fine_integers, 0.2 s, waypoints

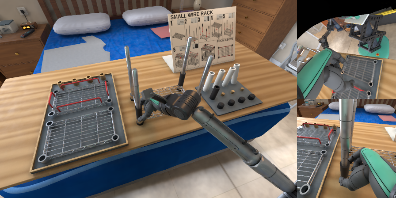R 461 78 255, -12 54 -83, 98 22 0, 21, tips 15 22 124, 15 72 125, 7 44 73, -10 41 64, -22 41 57. L 384 434 497, 0 -1 -100, 38 93 0, 28, tips 15 -17 125, 15 -77 125, 6 -44 74, -10 -40 66, -21 -39 59. Base. Head 6 39. Camera 145 9 681, 68 8 -73, 10 -100 -1
46129,7848,25453,-16454,-20633,-5015,2051,1520,2224,12433,1515,7192,12528,664,4358,7288,-962,4096,6361,-2190,4085,5666,38430,43448,49689,6052,30771,-85,2768,1522,-1737,12461,1526,-7652,12513,637,-4358,7417,-950,-3996,6649,-2138,-3919,5945,0,0,0,992,6836

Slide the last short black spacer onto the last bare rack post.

46147,7763,25497,-16451,-20634,-5018,2136,1510,2082,12433,1474,7327,12534,663,4371,7454,-962,4049,6576,-2144,3934,5905,38438,43423,49696,6051,30771,-84,2780,1522,-1693,12455,1521,-7670,12515,559,-4365,7397,-950,-3996,6660,-2120,-3878,5943,6,-11,2,985,6834
